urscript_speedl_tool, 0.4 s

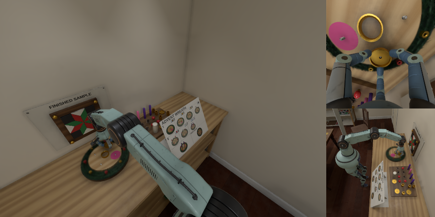R -384 715 542, -1 100 0, -68 -1 73, 48, tips 0 -32 146, 27 15 146, -28 15 146. Base. Camera 782, 0 60 80, 100 0 0

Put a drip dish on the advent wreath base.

speedl(in_tool([0.000, 0.000, 0.008, 0.00, 0.00, 0.00]), a=5)
rq_move(197)
set_thumb([0.000, 0.000, 0.000])
set_index([0.000, 0.000, 0.000])
set_middle([0.000, 0.000, 0.000])
set_base([0.000, 0.000, 0.000])
